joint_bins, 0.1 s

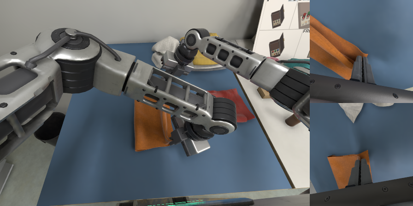R joints 58 25 -65 67 79 -68 -148, 550 -85 87, 9 43 -90, 3 -90 -43, 2. L joints 80 -18 -113 87 80 -91 -143, 284 -79 85, 14 34 -93, -93 -27 -24, 2. Torso joints 443. Base. Head -5 55. Camera 112 -6 546, 57 -5 -82, -9 -100 0

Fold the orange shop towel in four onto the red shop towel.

128 129 128 128 128 128 128 35 128 128 128 128 128 128 128 31 128 128 128 128 128 128
